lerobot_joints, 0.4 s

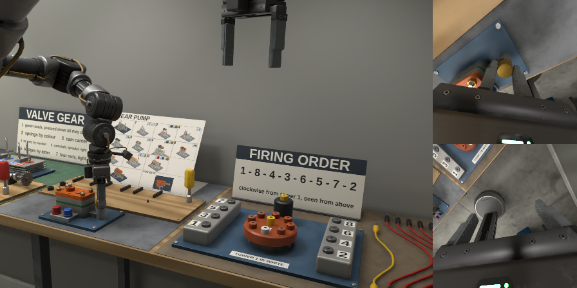R joints -31 146 41 90 -84 46 127, 499 -389 486, 0 0 -100, 0 -100 0, 110. L joints 82 24 -108 110 -72 -14 158, 438 171 58, 0 1 -100, -28 -96 -1, 29. Torso joints 864. Camera 36 -891 484, 60 77 -22, 79 -61 3
{"right_j1.pos": -30.9, "right_j2.pos": 146.3, "right_j3.pos": 40.6, "right_j4.pos": 89.9, "right_j5.pos": -83.6, "right_j6.pos": 45.6, "right_j7.pos": 127.4, "right_grip.pos": 100, "left_j1.pos": 82.3, "left_j2.pos": 24.3, "left_j3.pos": -108.4, "left_j4.pos": 110.1, "left_j5.pos": -72.3, "left_j6.pos": -14.0, "left_j7.pos": 158.3, "left_grip.pos": 26, "t1.pos": 863.6}

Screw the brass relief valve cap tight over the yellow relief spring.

{"right_j1.pos": -30.9, "right_j2.pos": 146.3, "right_j3.pos": 40.6, "right_j4.pos": 89.8, "right_j5.pos": -83.6, "right_j6.pos": 45.6, "right_j7.pos": 127.4, "right_grip.pos": 100, "left_j1.pos": 85.0, "left_j2.pos": 23.5, "left_j3.pos": -112.9, "left_j4.pos": 110.7, "left_j5.pos": -68.2, "left_j6.pos": -13.3, "left_j7.pos": 106.7, "left_grip.pos": 21, "t1.pos": 863.6}
